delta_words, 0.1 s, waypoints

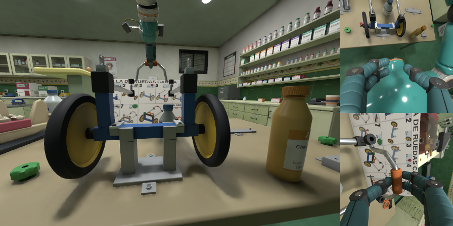R -78 -137 491, -9 65 75, -6 -76 65, 15, tips 0 -15 145, 12 16 146, -12 17 146. L -91 -259 -30, 34 86 38, 94 -33 -9, 26, tips 0 22 145, 12 -21 146, -12 -21 146. Base. Head -8 9. Camera 1076, 0 15 99, 100 0 0

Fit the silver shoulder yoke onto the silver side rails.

R right 0 tipright 1 close 14t500521490i500482493m500484493 L right 0 tipaway 0 open 1t500500500i500500500m500500500 B500500500
